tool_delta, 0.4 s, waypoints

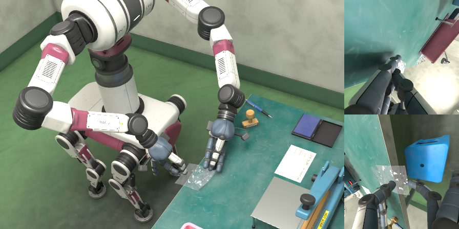R -126 1249 1027, 52 83 -18, -67 53 51, 26, tips 0 -22 145, 23 102 129, 0 21 146, -23 102 129. L -6 1224 1028, -33 53 -78, 20 -77 -61, 0, tips 0 -21 143, 23 -10 156, 0 -30 158, -23 -9 156. Camera 1268, -8 69 72, 99 12 0

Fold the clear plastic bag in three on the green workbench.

R486467499489514529499t500499500i500499500m500501500r500499500 L500500501500500501500t500484489i500501500m500548488r500500500
